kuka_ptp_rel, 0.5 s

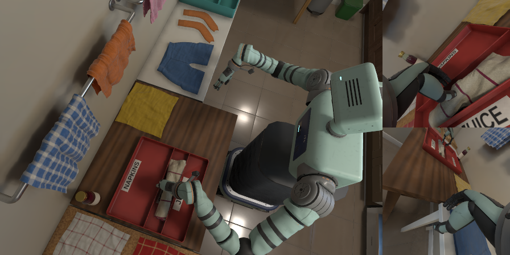R joints 30 42 -1 116 102 -110 17, 469 -232 88, 0 0 -100, 58 82 0, 43, tips 13 11 104, 18 67 105, 4 68 105. L joints 34 56 -14 106 67 -91 63, 558 337 67, 3 1 -100, -100 -7 -3, 21, tips 13 -22 104, 18 -56 105, 4 -57 105. Torso joints 202. Base. Camera 501 429 1024, 4 -38 -92, -95 -31 8

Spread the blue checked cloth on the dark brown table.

R: PTP_REL {A1 0.01, A2 -0.02, A3 0.00, A4 -0.06, A5 0.00, A6 0.00, A7 -0.04}
L: PTP_REL {A1 0.14, A2 2.87, A3 3.10, A4 0.14, A5 3.44, A6 3.14, A7 -6.13}
L: GRIP(21.0)
